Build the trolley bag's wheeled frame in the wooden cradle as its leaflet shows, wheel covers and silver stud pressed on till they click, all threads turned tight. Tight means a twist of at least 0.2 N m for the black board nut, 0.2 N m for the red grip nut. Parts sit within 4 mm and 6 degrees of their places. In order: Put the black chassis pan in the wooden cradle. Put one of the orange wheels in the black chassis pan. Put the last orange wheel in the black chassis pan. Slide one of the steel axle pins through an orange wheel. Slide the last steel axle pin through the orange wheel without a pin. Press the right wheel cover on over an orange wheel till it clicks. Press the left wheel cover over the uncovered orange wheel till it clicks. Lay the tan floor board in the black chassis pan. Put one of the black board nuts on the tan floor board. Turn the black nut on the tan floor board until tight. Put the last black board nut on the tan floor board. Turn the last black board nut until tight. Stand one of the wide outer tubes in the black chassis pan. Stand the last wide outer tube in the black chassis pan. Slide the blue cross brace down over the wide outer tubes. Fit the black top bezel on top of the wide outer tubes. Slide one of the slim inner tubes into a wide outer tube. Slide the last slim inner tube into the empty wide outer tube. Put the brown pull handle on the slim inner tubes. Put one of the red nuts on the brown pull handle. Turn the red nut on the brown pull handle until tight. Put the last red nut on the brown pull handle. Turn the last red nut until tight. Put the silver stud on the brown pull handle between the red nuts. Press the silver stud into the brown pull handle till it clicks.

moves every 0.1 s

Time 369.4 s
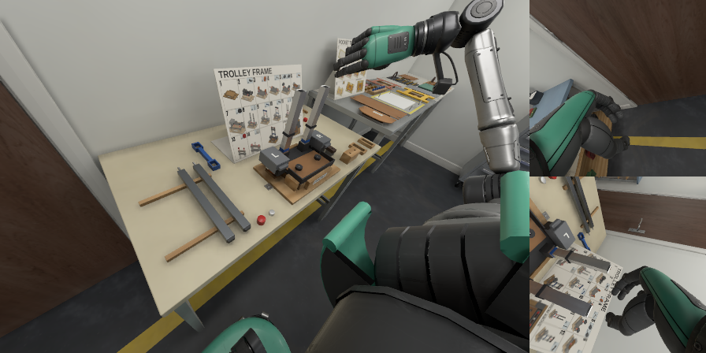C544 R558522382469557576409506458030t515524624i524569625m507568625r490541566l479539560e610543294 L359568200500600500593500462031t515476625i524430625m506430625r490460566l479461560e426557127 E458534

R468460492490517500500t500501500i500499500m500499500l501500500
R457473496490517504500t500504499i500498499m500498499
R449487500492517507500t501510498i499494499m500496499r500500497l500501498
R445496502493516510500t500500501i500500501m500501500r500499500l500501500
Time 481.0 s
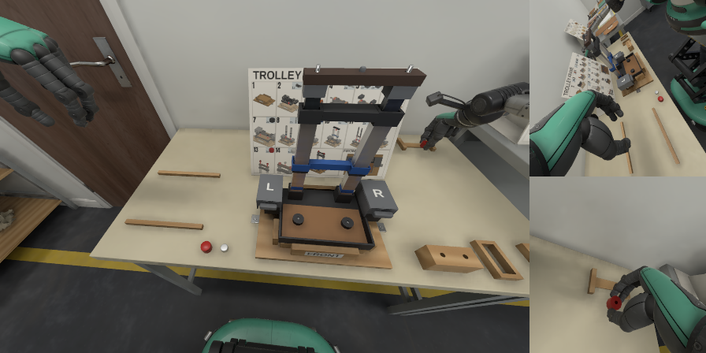C549 R634597368501600499546500589017t516531624i524564626m506562624r490543556l478542551e612533262 L423534311501600501400501491038t515480625i524427625m507426626r490460566l479461560e374529246 E505535

R499499495t501505499l501499501
R498499486t501504499i499496499m500500499
R498499476m500501500r500500502l501499502
R498500470t501504499r500499502l500499502
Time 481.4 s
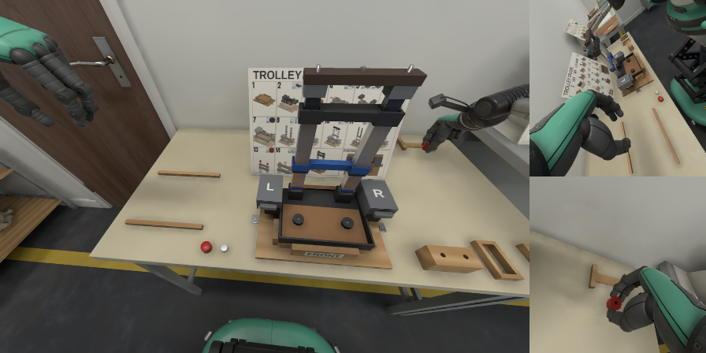C549 R633596363501600499546500589018t516530625i524564626m506562624r490542558l479541552e616532257 L423534311501600501400501491038t515480625i524427625m507426626r490460566l479461560e374529246 E505535

R498500470r500499502
R498500476
R499500484t501505499m500499500
hold
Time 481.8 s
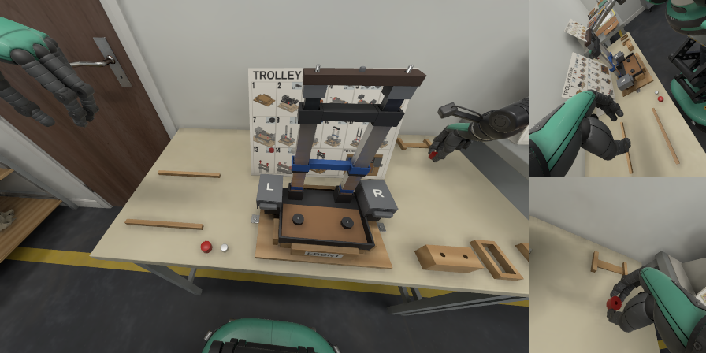C549 R633597353501600500546500589018t516530624i524564626m506563624r490541559l478540554e622532247 L423534311501600501400501491038t515480625i524427625m507426626r490460566l479461560e374529246 E505535

hold
hold
hold
R500499500t501504499 Le500497499
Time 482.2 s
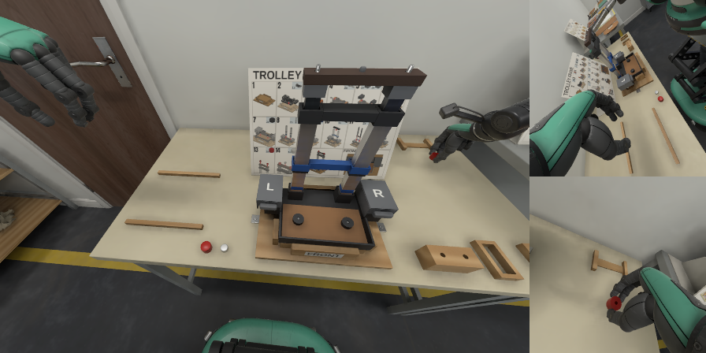C549 R633596353501600499546500589018t516530624i524564626m506562625r490541560l478540554e622532247 L423534311501600501400501491038t515480625i524427625m507426626r490460566l479461560e374529246 E505535

R500494500m500501500 L500495499
R500486500501500499500l501500501e499497497 L500488498e500489498
R500479499e498495496 L500481498501500500500e501483498
R501471499t501505499m500499500e496489496 L500474498e501477498
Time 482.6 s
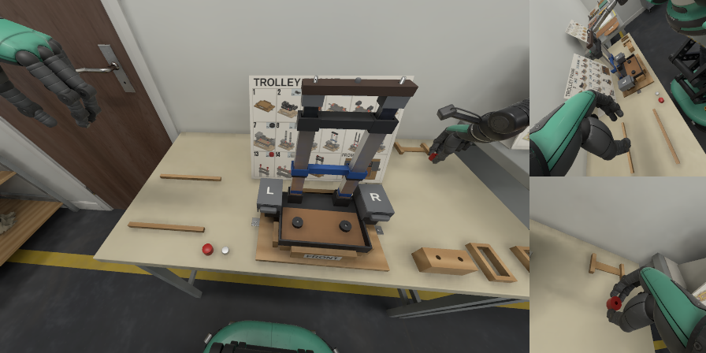C548 R633596355502600500546499589019t516530624i524564626m506563625r490541560l479540554e622535247 L423534312501600501400501491038t515480625i524427625m507426626r490460566l479461560e375530247 E505535

R500469499t501506498i499495498l500500499e495486498 L500472498e502477501
R500472500501500500500t501507498i499494498m500498499r500501499e495486498 L500473499e503479503
R500475501l500501499e495485499 L500474501e503479502
R500477501t502508498m500498499r500501498l500501499e494484500 L500477501e502479501
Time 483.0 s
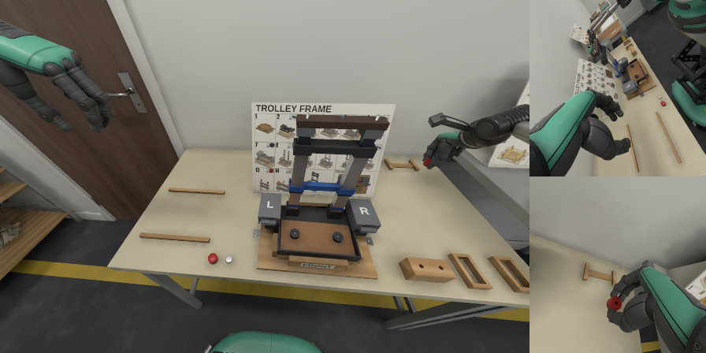C545 R634597360501600501546499589018t515530624i524563625m506562624r490542559l478540553e620541253 L424535318501600502400501491038t515480625i524427625m507426626r490460566l479461560e376533254 E505535

R500477500t502512497i499492498m500497499l500501499e494483501 L500477500e502478500
R500477500m500496499r500501498l500501498e494484501 L500479499e502480500
R501478500e494485501 L500479500e503481501
R500480500i498491497r500500498e493485501 L500479501e503482501
